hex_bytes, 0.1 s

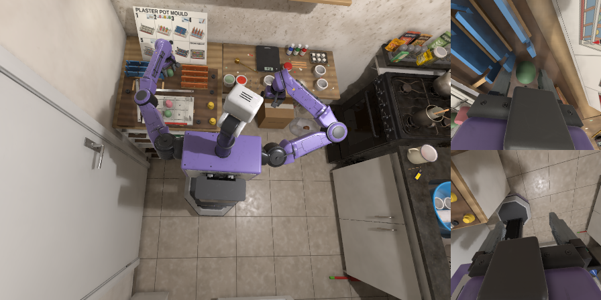R 330 964 548, 0 100 0, 100 0 -5, 94. L -252 1159 848, 0 100 0, 71 0 70, 56. Base. Camera 1193, 9 96 27, 100 -10 0

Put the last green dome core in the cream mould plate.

800800800800800800000800800800800800800674800800800
